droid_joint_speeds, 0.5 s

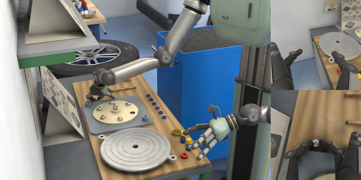R joints 30 6 30 52 70 -42 99, 465 -621 32, -15 -57 -81, -96 26 0, 20, tips 0 -19 145, 23 96 135, 0 18 146, -23 96 134. L joints -9 12 5 110 -47 -23 101, 558 134 188, 73 -56 -39, -65 -75 -12, 84, tips 0 56 145, 23 -102 129, 0 -46 147, -23 -102 129. Torso joints 865. Base. Camera 1357 813 916, -57 -69 -45, -76 65 -4

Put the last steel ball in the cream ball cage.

[-0.28, -0.22, -0.18, 0.82, 0.36, -0.08, -0.67, 0.96, 0.000, 0.000, 0.000, 0.000, -0.012, 0.008, 0.000, 0.000, 0.000, 0.000, -0.022, 0.012, 0.36, 0.03, -0.37, -0.54, -0.27, -0.11, -0.05, 0.55, 0.000, -0.023, 0.001, 0.000, 0.000, 0.000, 0.000, 0.021, 0.000, 0.000, 0.000, 0.000, -0.001, 0.000, 0.000, 0.000]
